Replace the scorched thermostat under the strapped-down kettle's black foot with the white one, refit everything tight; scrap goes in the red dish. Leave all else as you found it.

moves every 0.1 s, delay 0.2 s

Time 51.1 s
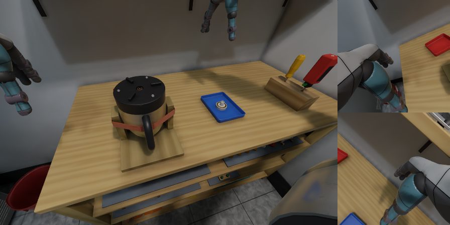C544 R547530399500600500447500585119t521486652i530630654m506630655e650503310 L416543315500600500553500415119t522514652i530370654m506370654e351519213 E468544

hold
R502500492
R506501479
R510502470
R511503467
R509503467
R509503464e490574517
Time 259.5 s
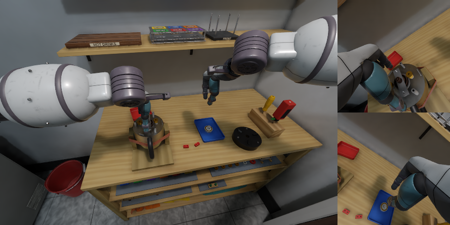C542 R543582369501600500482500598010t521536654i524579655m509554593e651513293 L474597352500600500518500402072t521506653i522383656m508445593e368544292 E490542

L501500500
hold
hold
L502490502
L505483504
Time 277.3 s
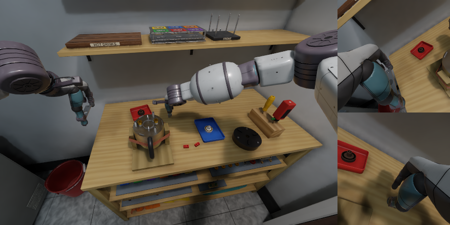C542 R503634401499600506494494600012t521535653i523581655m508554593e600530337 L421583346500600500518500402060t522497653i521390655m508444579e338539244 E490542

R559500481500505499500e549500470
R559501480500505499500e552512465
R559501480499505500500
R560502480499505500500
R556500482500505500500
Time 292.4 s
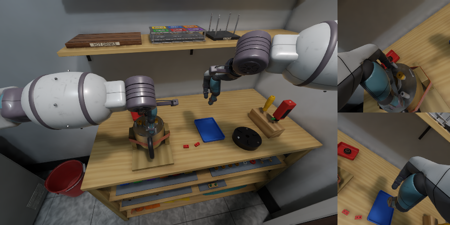C542 R544582369500600501482499598012t521535653i523581655m509554593e653520292 L479605354497600499518500402060t522497653i521389655m508444579e374548297 E490542

hold
hold
Lt500501500i500500501
Lt500502500i500498500
Lt500505500i500494500m500501504
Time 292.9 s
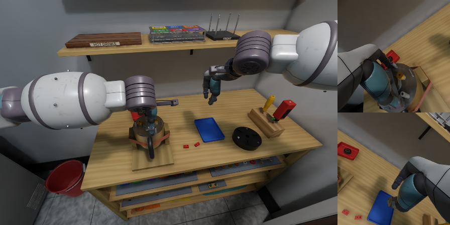C542 R544582369500600501482499598012t521535653i523581655m509554593e653520292 L479605354497600499518500402064t522499653i521387655m508444579e374548297 E490542

Lm500502508
Lm500502509
Li500499500m500501509
Lm500500506
Lm500499504
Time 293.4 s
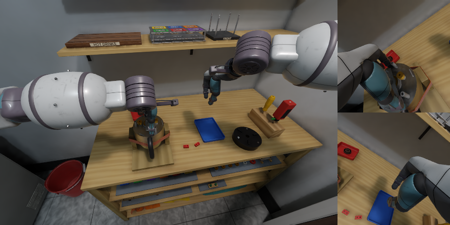C542 R544582369500600501482499598012t521535653i523581655m509554593e653520292 L479605354497600499518500402071t522504653i521381655m508446587e374548297 E490542

Li500499499
Lm500500501
Ri500499500 L500498500m500500501
Rt500501500 L500489500
R497500499t501508498i501492498m500500498 L500479500e499486500
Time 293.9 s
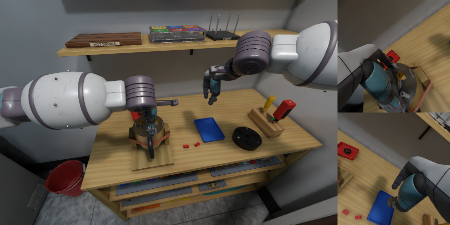C542 R544582369500600501482499598012t521535653i523581655m509554593e653520292 L479605354497600499518500402072t522505653i521380654m508446592e374548297 E490542

R486502496t500502500i500499500m500501500 L496472499e496482498
R472505493t501505499i501495499m500500499 L489471498e491483493
R456509490t500496501i500504501m500500501 L470478496e474489478
R444508489501500500500t500502500i500498500 L451485495500500499500e461492462
R438511487502500500500t500497501i499503501m500500501 L440491492e454496451
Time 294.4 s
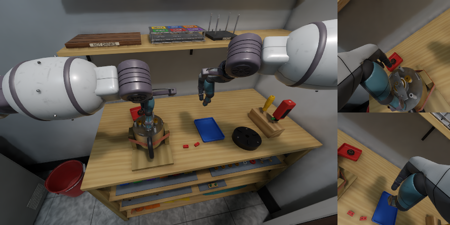C542 R536584367500600501482499598005t522540652i524576654m509554592e649518297 L476593353497600500518500402072t522505653i521380654m508446593e371542296 E490542

R437510486 L438491491e455497447
R438511485502500500500 L439491491500500499500e459497444
R440511486 L441492492e462498443
R442510487i500501500 L440491493500499499500e467497442
R447511488501500501500 L440492492e471498442
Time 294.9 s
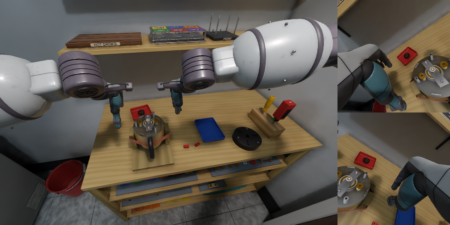C542 R505589360500600503482497598009t522537653i523579655m509554593e626512319 L446588349498600500518500402072t522505653i521380654m508446593e351539272 E490542

R463514491 L442492492500500499500e475497443
R482519495 L447494492
R496514499 L458494494
L471494496
L485497498500500500500
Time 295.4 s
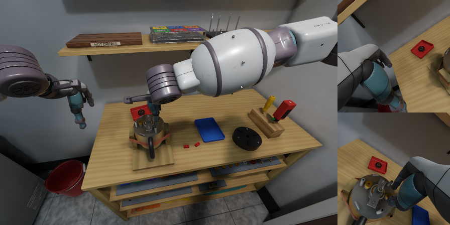C542 R486597355499600504482496598010t522537653i523579655m509554593e604513333 L417584345500600500518500402072t522505653i521380654m508446593e338538243 E490542

L494500500
hold
hold
hold
hold
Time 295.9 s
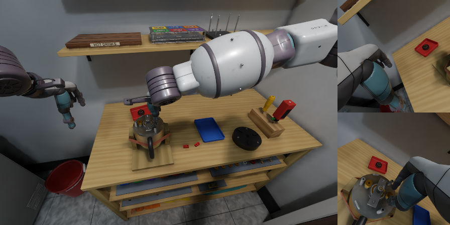C542 R486597355499600504482495598010t522537653i523579655m509554593e603514333 L411583344500600500518500402072t522505653i521380654m508446593e335538235 E490542

L501499499
hold
hold
hold
R500505500501500499500
R499510500
